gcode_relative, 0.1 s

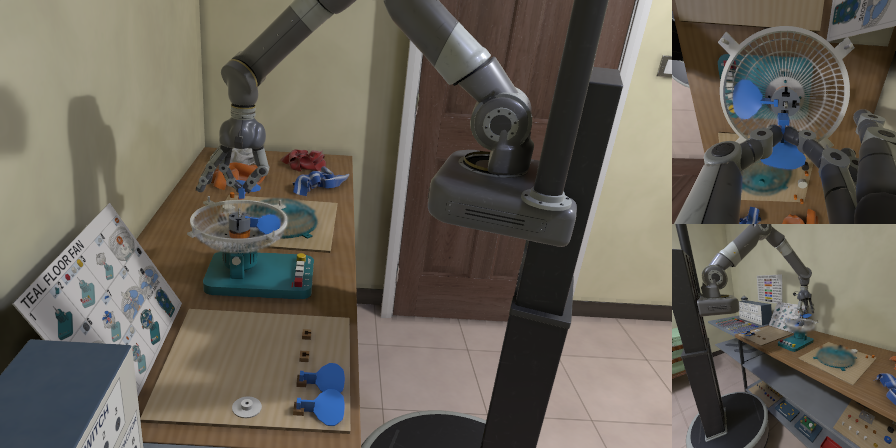R 662 37 262, 2 2 -100, 93 36 2, 0, tips 0 -14 175, 30 99 175, 0 8 177, -30 95 176. Base. Camera -50 1240 805, 32 -85 -42, -93 -37 6

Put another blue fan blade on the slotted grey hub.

G91 G1 X3.1 Y-2.5 Z-11.7 A0.0 B0.0 C0.6 S0.0
